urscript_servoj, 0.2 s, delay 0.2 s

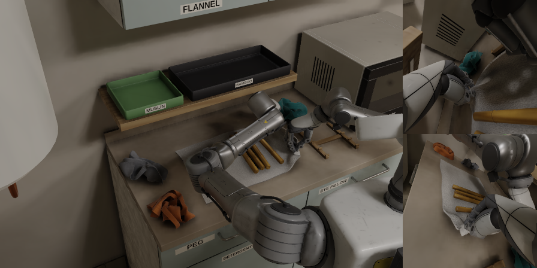R joints 58 47 -51 110 76 -64 -1, 634 -70 45, 1 3 -100, 36 93 3, 0, tips 19 50 131, 24 58 135, 6 61 135, -12 55 131. L joints 66 27 -59 82 41 -52 8, 807 -17 50, 39 9 -92, -55 82 -15, 0, tips 18 -48 132, 25 -63 136, 7 -61 135, -11 -54 131. Torso joints 662. Base. Camera -419 521 996, 78 -18 -61, -23 -97 -1
servoj([1.0046, 0.8121, -0.8833, 1.9142, 1.3323, -1.1098, -0.0238]) # right
rq_move(255) # right
set_thumb([0.019, 0.050, 0.131]) # right
set_index([0.024, 0.058, 0.135]) # right
set_middle([0.006, 0.061, 0.135]) # right
set_ring([-0.012, 0.055, 0.131]) # right
servoj([1.1538, 0.4656, -1.0296, 1.4270, 0.7222, -0.9159, 0.1467]) # left
rq_move(255) # left
set_thumb([0.018, -0.048, 0.132]) # left
set_index([0.025, -0.063, 0.136]) # left
set_middle([0.007, -0.061, 0.135]) # left
set_ring([-0.011, -0.054, 0.131]) # left
set_torso([0.662])
set_base([0.000, 0.000, 0.0000])

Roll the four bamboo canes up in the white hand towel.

servoj([1.0160, 0.8057, -0.8879, 1.9145, 1.3339, -1.1201, -0.0212]) # right
set_thumb([0.022, 0.079, 0.114]) # right
set_index([0.021, 0.038, 0.125]) # right
set_middle([0.006, 0.049, 0.129]) # right
set_ring([-0.012, 0.056, 0.132]) # right
servoj([1.1433, 0.4742, -1.0215, 1.4391, 0.7135, -0.9028, 0.1519]) # left
set_thumb([0.022, -0.079, 0.114]) # left
set_index([0.021, -0.037, 0.124]) # left
set_middle([0.006, -0.049, 0.130]) # left
set_ring([-0.011, -0.055, 0.131]) # left
